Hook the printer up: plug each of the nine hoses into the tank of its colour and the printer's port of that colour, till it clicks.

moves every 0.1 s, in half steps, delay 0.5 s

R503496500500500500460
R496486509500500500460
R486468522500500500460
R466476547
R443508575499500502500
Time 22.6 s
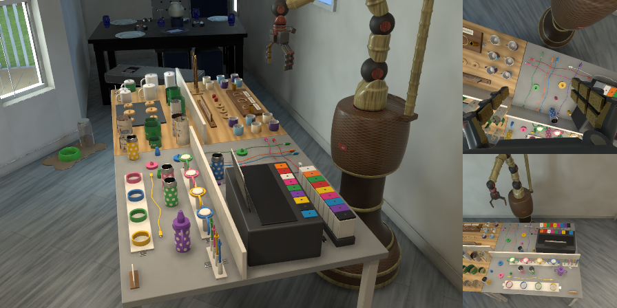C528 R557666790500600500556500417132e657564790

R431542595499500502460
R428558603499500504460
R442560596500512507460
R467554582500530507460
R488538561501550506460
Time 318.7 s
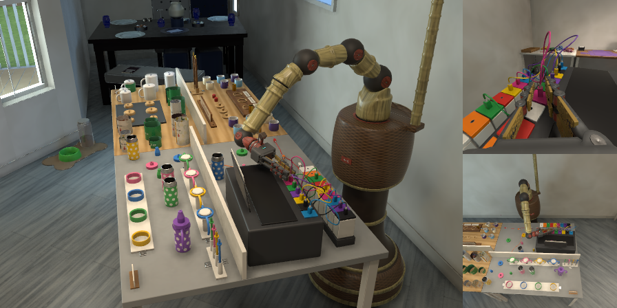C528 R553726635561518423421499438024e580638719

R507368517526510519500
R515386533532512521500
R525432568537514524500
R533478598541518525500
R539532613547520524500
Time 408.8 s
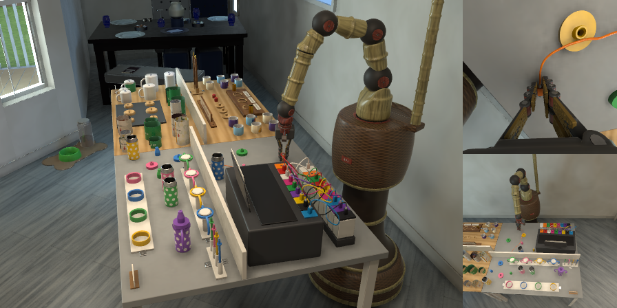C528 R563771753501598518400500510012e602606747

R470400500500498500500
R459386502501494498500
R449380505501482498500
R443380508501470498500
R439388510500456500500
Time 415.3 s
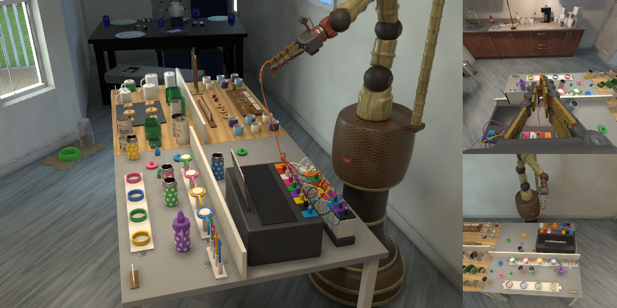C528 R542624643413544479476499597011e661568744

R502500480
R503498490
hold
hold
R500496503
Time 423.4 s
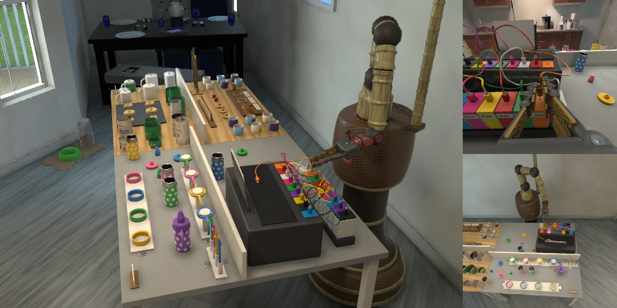C528 R587733665408531477476499597011e659613714

R500510503500500497500
R500510503501500496500
R500514503
R500516503
R500518503
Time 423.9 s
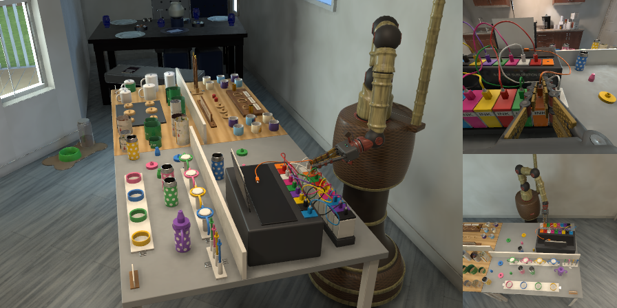C528 R587736665408531477476499597011e659615712

R500522503
R499520504
R499522504
R499526504
R499532504
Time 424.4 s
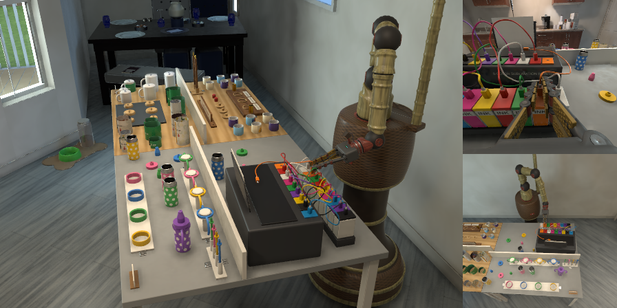C528 R587737665408531477476499597011e658617711

R499536504501498491500
R497500500501500498500
hold
hold
hold
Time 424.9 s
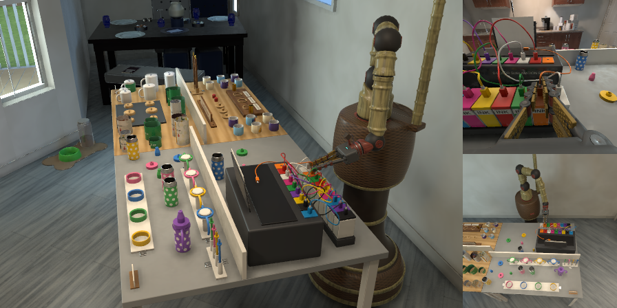C528 R587738665407529477476499597011e658618710

hold
hold
R500496503500500500500
hold
hold
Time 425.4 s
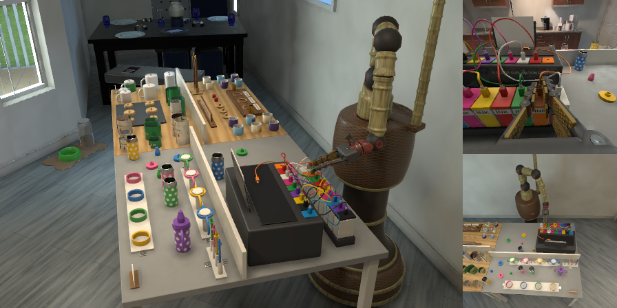C528 R587738665407529478477498597011e659618710

hold
R500496503500500500513
hold
hold
hold
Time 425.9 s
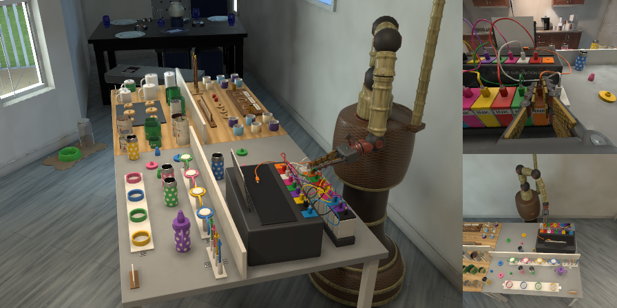C528 R587738665407530478477498597011e659617710

hold
hold
hold
hold
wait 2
R517474507497500500504
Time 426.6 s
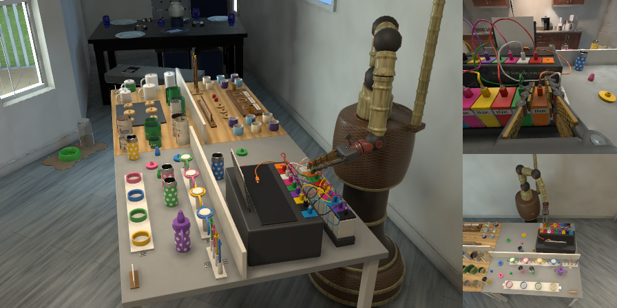C528 R587737665407530478477498597024e659617710

R530444510
R533404509498500496500
R524380508501504491500
R512370504503514482500
R502374501504526474500
R494384495504536468500
R490394490503542465500
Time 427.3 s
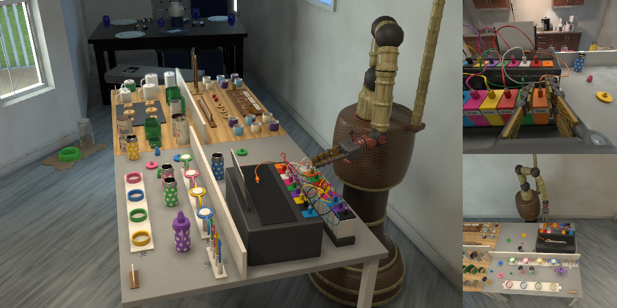C528 R592728666407530478476499597025e663609716

R481406486500544463500
R469410482495544462500
R453420480494546464500
R439430475491546464500
R428448470487546466500
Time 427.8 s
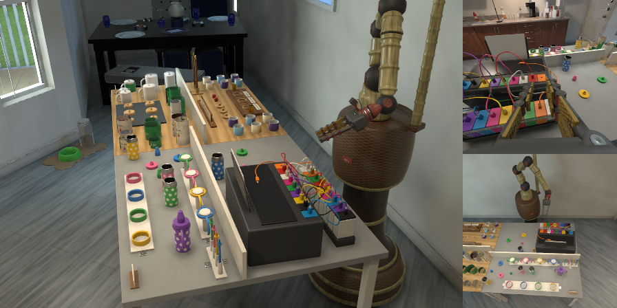C528 R592698665414551499498500600028e666584733

R420458467485546467500
R415472468481546469500
R410480467478546469500
R405488468474548471500
R401490465471552472500
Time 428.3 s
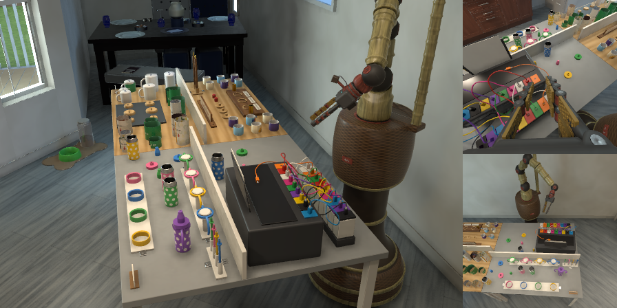C528 R580680658440577524537500593028e657577727

R399498466467554474500
R399504466463554476500
R402516468460554481500
R408530470457554484500
R419558476457554488500
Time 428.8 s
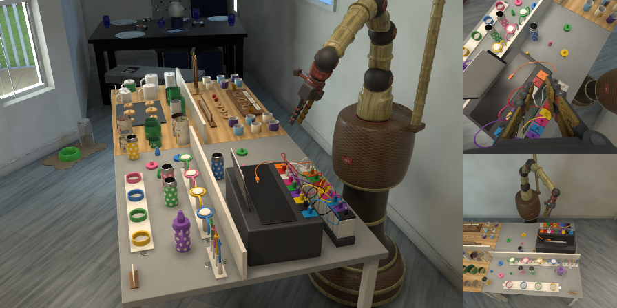C528 R556676648477594525573500568028e635584712

R429584478459552492500
R452612485468540496500
R470626490478528499500
R491628496487514501500
R500616500
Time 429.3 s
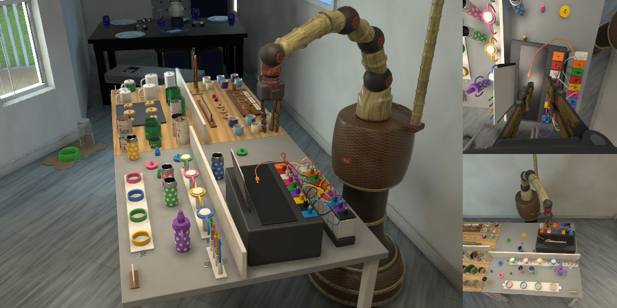C528 R531683639502600496596500527028e611597709

R506596502
R506574502
R506540502
hold
hold
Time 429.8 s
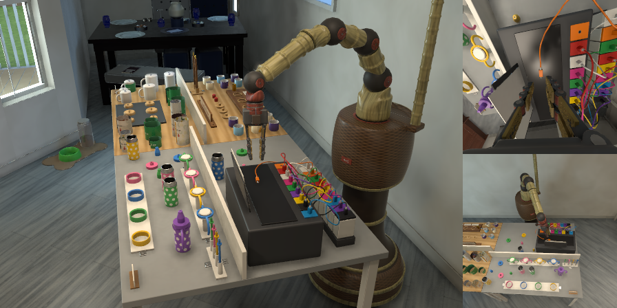C528 R523715636502598478600499505028e602608709

R502496504
hold
hold
R502498501
R503498502
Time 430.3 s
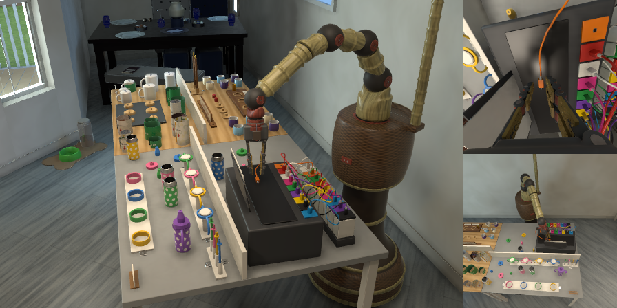C528 R523723636501598478600500505028e601612708

hold
hold
hold
R502498504
R503502507502500501500
